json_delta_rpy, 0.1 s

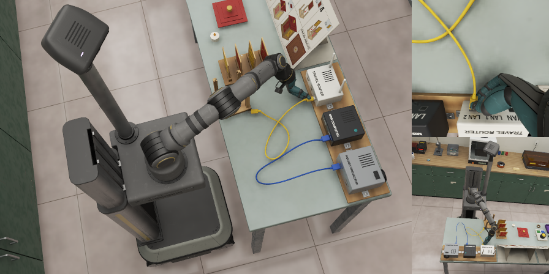R 635 139 41, 70 -64 -32, -11 34 -93, 7, tips 14 30 105, 16 49 105, 6 48 105. Base. Camera 193 -569 1705, 1 37 -93, 97 -24 -8

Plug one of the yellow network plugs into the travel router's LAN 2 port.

{"arm": {"position": {"x": 2.3, "y": -0.1, "z": -0.1}, "rotation": {"roll": 0.4, "pitch": 0.1, "yaw": -0.8}, "grip": 0.00}}
